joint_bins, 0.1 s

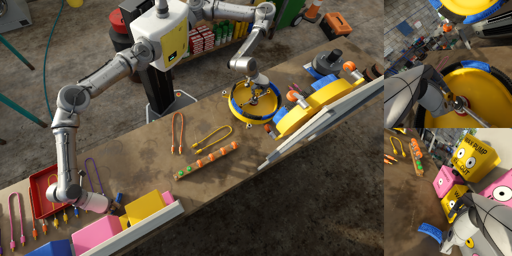R joints 59 105 -95 55 164 -58 -78, 396 -831 98, 0 1 -100, 96 29 0, 22, tips 15 24 123, 17 78 124, 7 47 80, -11 43 71. L joints 88 42 -84 114 59 -101 125, 648 83 141, 2 2 -100, -82 -58 -3, 10, tips 16 -33 133, 16 -69 135, 7 -48 68, -11 -47 60. Torso joints 682. Base. Camera 738 -670 1024, -26 36 -90, 80 60 0

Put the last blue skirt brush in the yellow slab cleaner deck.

128 128 128 128 128 128 128 64 127 125 131 129 132 132 128 129 135 128 128 128 128 128 128 128 128 128 128 0 128 128 128 128 128 128 128 128 128 128 128 128 128 128 128 128
